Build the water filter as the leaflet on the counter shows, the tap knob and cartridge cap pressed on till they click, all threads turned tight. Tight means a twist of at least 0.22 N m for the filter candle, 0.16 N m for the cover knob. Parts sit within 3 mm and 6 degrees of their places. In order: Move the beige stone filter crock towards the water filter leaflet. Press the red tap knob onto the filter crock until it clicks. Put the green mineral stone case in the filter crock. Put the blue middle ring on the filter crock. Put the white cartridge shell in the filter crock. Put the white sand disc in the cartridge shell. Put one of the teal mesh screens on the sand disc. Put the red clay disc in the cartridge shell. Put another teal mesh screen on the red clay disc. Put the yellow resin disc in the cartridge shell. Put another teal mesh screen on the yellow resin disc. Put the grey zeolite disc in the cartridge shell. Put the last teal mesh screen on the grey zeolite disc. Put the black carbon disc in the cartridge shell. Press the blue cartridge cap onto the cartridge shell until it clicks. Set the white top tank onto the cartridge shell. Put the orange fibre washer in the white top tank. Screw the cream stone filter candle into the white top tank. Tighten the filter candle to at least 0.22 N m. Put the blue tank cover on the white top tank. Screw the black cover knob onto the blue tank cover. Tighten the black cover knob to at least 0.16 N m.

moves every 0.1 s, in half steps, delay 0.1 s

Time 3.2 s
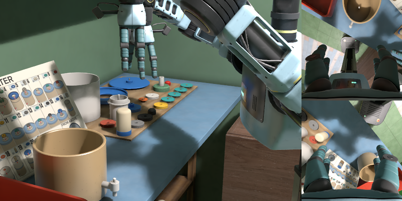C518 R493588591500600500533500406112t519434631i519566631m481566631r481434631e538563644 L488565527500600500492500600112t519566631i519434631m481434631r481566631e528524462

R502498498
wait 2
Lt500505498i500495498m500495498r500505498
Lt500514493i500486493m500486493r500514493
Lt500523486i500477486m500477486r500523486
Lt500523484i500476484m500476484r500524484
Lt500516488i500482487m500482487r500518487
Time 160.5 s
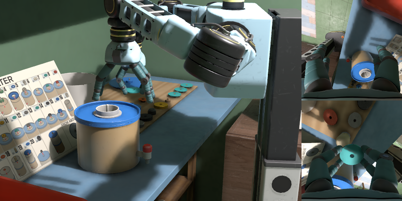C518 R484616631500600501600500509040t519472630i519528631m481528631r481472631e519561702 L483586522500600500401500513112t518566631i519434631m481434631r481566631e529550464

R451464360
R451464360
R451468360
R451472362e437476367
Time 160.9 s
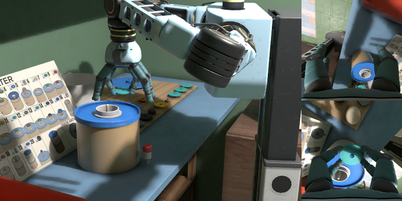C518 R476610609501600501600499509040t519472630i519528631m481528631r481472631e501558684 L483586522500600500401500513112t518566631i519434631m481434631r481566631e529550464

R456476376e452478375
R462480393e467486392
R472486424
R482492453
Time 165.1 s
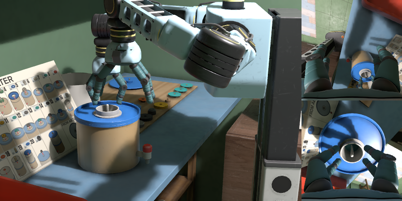C518 R467609588500600500600500509056t519464631i519536631m481536631r481464631e492557661 L483586522500600501401500513112t518566631i519434631m481434631r481566631e530549464

R489514649500494500500
R489520651
R491522652500496498500
R491526650500494498500
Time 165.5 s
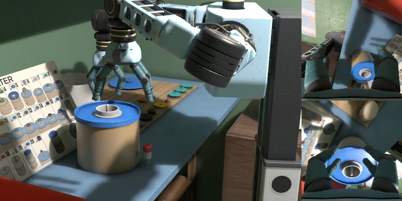C518 R465610610499600499599501512058t519463631i519537631m481537631r481463631e499558679 L483586522500600501401500513112t518566631i519434631m481434631r481566631e530550464

R491528650
R489530649502494500500
R490536647502494500500
R491550633
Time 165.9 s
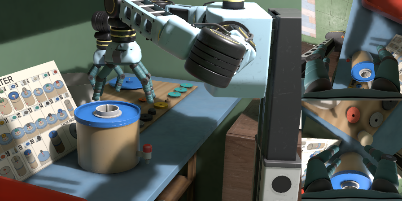C518 R463615634500600499599500515058t519463631i519537631m481537631r481463631e510560695 L483586522500600501401500513112t518566631i519434631m481434631r481566631e530550463

R493570613502496500500
R497592577
R500602545e513528507
R502592519e500526498
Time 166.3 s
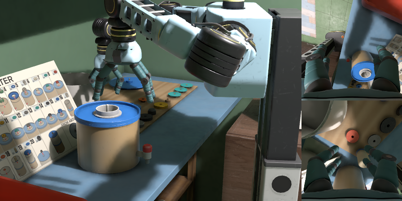C518 R461625653500600499598500517058t519463631i519537631m481537631r481463631e519564702 L483586522500600500401500513112t518566631i519434631m481434631r481566631e530550464

R503572507e495518495
R502546500
R502526498
hold
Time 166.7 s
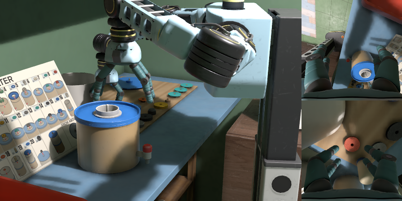C518 R461638656500600500598500518058t519463631i519537631m481537631r481463631e520567702 L483586522500600500401500513112t518566631i519434631m481434631r481566631e530550464

hold
hold
R502500500
hold
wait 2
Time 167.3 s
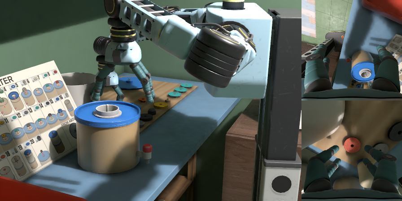C518 R461639655500600500598500518058t519463631i519537631m481537631r481463631e520568702 L483586522500600500401500513112t518566631i519434631m481434631r481566631e530550464

hold
R502498498
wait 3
R502520500
R504542501
R504564501
R504574501
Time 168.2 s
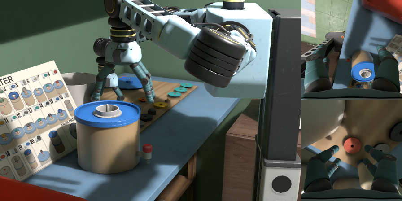C518 R461642655500600500598500518058t519463631i519537631m481537631r481463631e519569702 L483586522500600500401500513112t518566631i519434631m481434631r481566631e530550464

R504568501500500500500
R504554501
R504532501
hold
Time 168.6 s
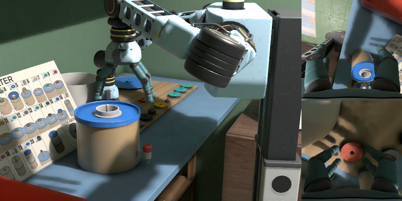C518 R461653655500600500598500518058t519463631i519537631m481537631r481463631e518573700 L483586522500600500401500513112t518566631i519434631m481434631r481566631e530550464

hold
Rt500505500i500495500m500495500r500505500
hold
Rt500505500m500495500
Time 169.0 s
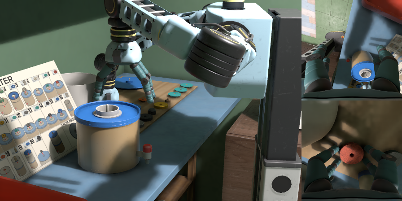C518 R461655655500600500598500518057t519464631i519537631m481536631r481464631e518574700 L483586522500600500401500513112t518566631i519434631m481434631r481566631e530550464

Rt500505500i500495500m500495500r500505500
Rt500505500i500495500m500495500r500505500
Ri500495500m500495500r500505500
Rt499500500i500495500m500495500r500505500
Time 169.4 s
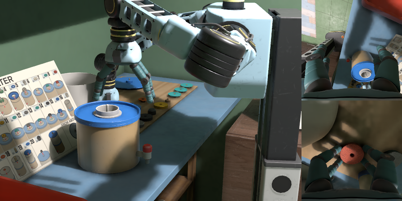C518 R461655655500600500598500518046t519470631i519533631m481530631r481469631e518574700 L483586522500600500401500513112t518566631i519434631m481434631r481566631e530550464

Rt500499500i500499500m500501500r500505500
Rt500501500i500499500m500499500r500501500
Rt500505499i500494499m500494499r500505499
Rt500509499i500488498m500488498r500510498
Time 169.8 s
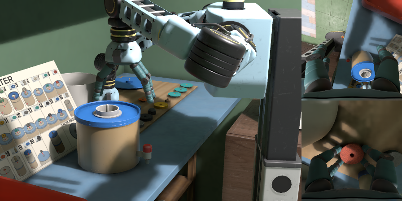C518 R461655655500600500598500518046t519470631i519531631m481530631r481471631e518574700 L483586522500600500401500513112t518566631i519434631m481434631r481566631e530550464

Rt500510498i500485497m500485496r500513497
Rr500513497
Rt500508498
Rm500487497r500511497
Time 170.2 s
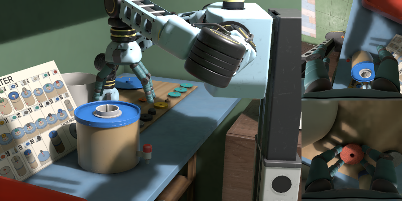C518 R461655655500600500598500518041t519472631i519529631m481528631r481473631e518574700 L483586522500600500401500513112t518566631i519434631m481434631r481566631e530550464

hold
hold
R502478500
R500454500
R500428500500500500500
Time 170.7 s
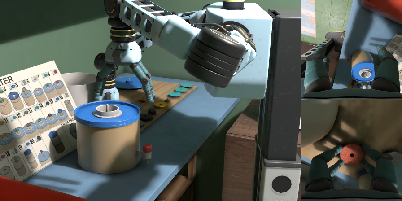C518 R461653655500600500598500518040t519472631i519528631m481528631r481474630e518573700 L483586522500600500401500513112t518566631i519434631m481434631r481566631e530550464

R502416500
R502410500
R502408500
R503406497i500490498r500509498
